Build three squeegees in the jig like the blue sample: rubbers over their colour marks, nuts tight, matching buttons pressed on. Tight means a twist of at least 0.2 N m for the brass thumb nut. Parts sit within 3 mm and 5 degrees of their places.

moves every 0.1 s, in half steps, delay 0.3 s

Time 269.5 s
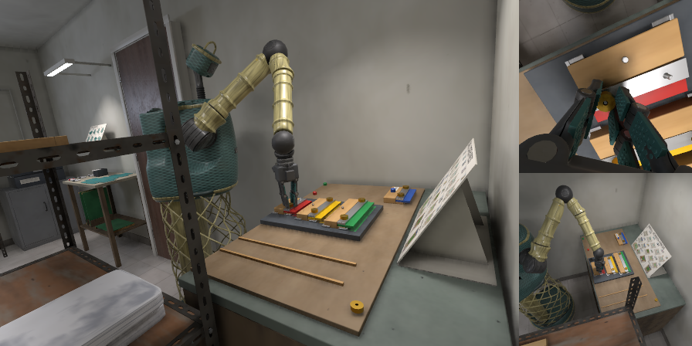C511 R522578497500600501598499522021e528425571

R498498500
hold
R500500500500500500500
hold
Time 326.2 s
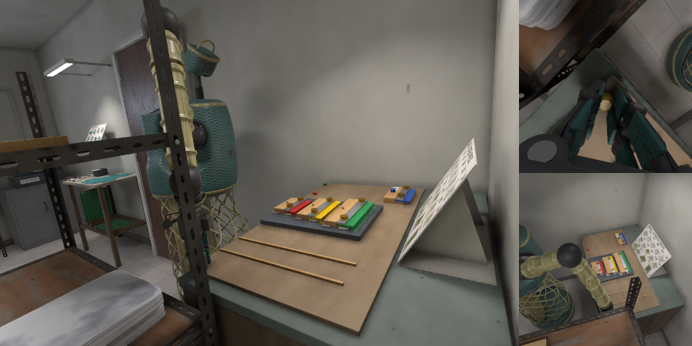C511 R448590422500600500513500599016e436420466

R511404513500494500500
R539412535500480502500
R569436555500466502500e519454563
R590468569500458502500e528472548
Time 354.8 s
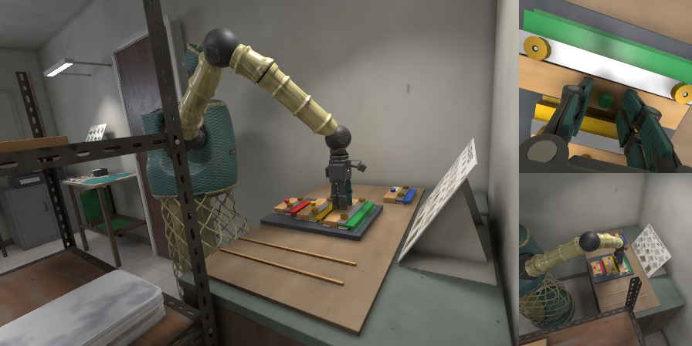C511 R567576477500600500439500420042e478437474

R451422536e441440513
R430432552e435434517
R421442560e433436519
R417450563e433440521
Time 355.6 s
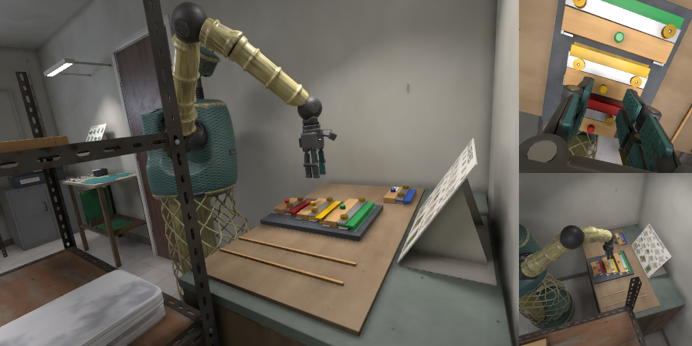C511 R543548494501600500440500420042e452412481

R462478529
R477490518
hold
hold
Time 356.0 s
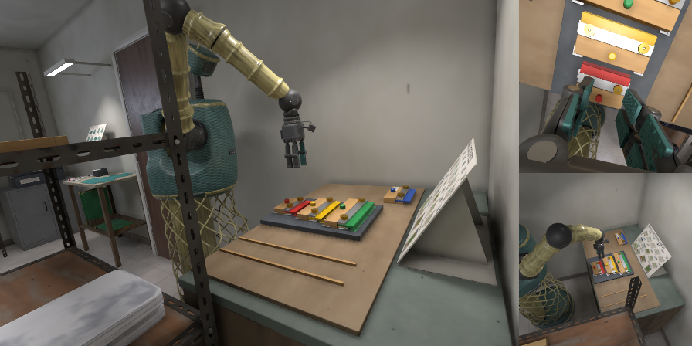C511 R531540504500600500440500420042e441404485

hold
R500498500
R500498502500500500540
R500500502500500500540
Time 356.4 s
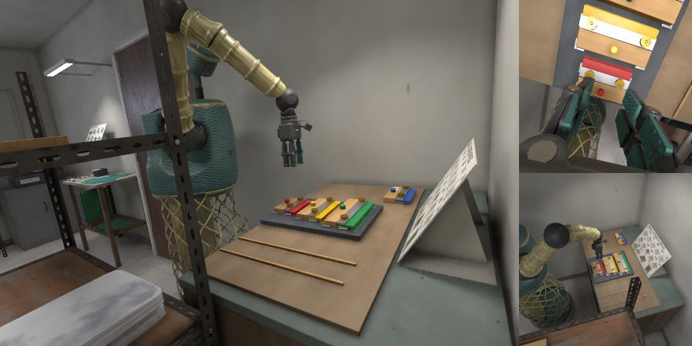C511 R530540505500600500439500420042e440403485

R500500500500500500540
R500500500500500500540
R500500500500500500530
hold
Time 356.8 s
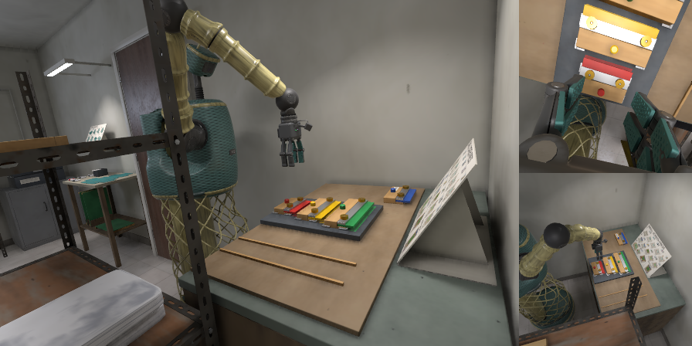C511 R530540505500600500439500420082e440403485

hold
hold
hold
hold
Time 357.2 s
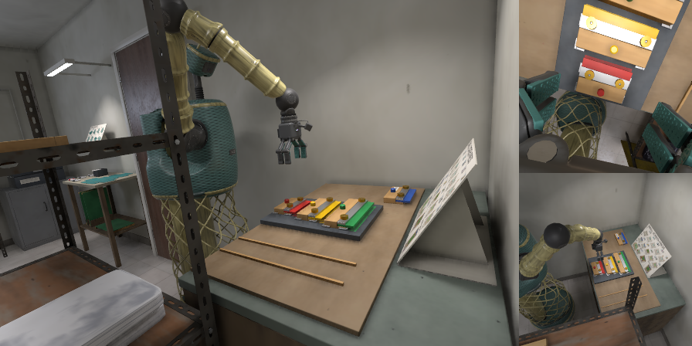C511 R530540505500600500439500420112e440403485

hold
hold
hold
hold
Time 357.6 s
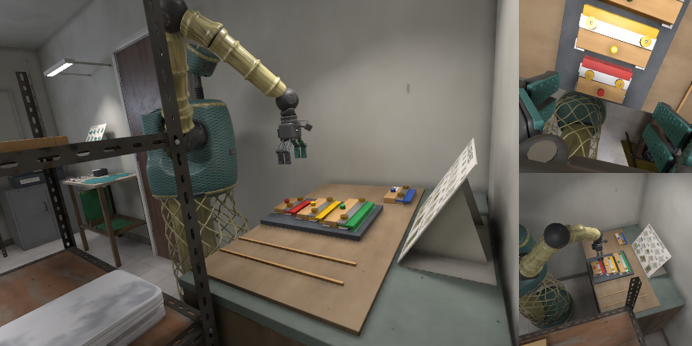C511 R530540505500600500439500420112e440403485

hold
hold
hold
hold
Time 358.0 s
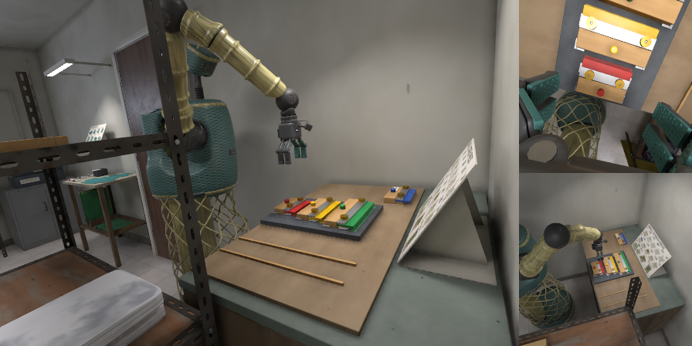C511 R530540505500600500439500420112e440403485

done
